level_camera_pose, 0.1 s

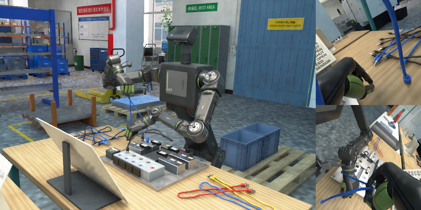R -161 326 1584, 0 100 2, 71 1 -71, 0, tips 16 40 107, 19 50 109, 6 45 63, -10 43 56, -22 42 51. L -151 569 1573, -31 94 15, 90 25 35, 0, tips 15 -38 124, 16 -53 126, 6 -43 74, -10 -40 66, -22 -38 59. Base. Camera 612, 1 23 97, 100 -3 0
R460582646500600502571501429000t500500500i500500500m500500500r500500500l500500500 L462642643469594515590525535000t500500500i500500500m500500500r500500500l500500500 B500500500

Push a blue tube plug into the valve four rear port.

R459580646500600500570500429000t502505496i502492493m500499501l501500500 L463644645464593508588530538001t500496500i500502499l500500499
